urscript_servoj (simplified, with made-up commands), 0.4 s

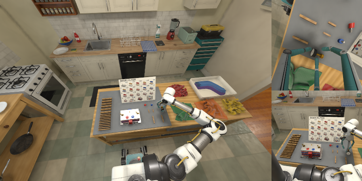R joints 90 70 -86 120 90 -92 55, 499 -349 86, 0 1 -100, 100 -8 0, 44, tips 0 -29 200, 24 14 200, -25 15 200. Torso joints 343. Base. Camera 87 -19 1001, 60 -7 -80, -11 -99 -1
servoj([1.5722, 1.2249, -1.4971, 2.0970, 1.5766, -1.6081, 0.9517])
rq_move(190)
set_thumb([0.000, -0.029, 0.200])
set_index([0.024, 0.014, 0.200])
set_middle([-0.025, 0.015, 0.200])
set_torso([0.343])
set_base([0.000, 0.000, 0.0000])

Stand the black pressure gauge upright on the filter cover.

servoj([1.5489, 1.2530, -1.5086, 2.0765, 1.5481, -1.5762, 0.9637])
set_index([0.024, 0.014, 0.199])
set_base([0.000, 0.000, -0.0001])
